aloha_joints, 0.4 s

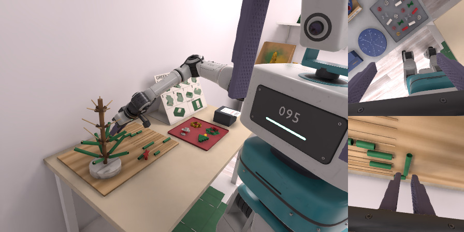R joints 102 94 -127 106 -141 61 92, 404 -638 59, 33 -52 -79, 85 53 0, 22. L joints 158 22 -118 82 150 -104 52, 353 121 502, 0 0 -100, 0 -100 0, 128. Torso joints 375. Base. Camera 544 249 581, -41 -80 -43, -91 42 8
[2.765, 0.380, -2.063, 1.433, 2.615, -1.822, 0.901, 1.00, 1.787, 1.633, -2.225, 1.849, -2.453, 1.058, 1.611, 0.17, 0.375, 0.000, 0.000, 0.000]

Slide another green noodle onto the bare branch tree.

[2.765, 0.380, -2.063, 1.433, 2.615, -1.821, 0.901, 1.00, 1.761, 1.608, -2.244, 1.829, -2.465, 1.028, 1.649, 0.17, 0.375, 0.000, 0.000, 0.000]
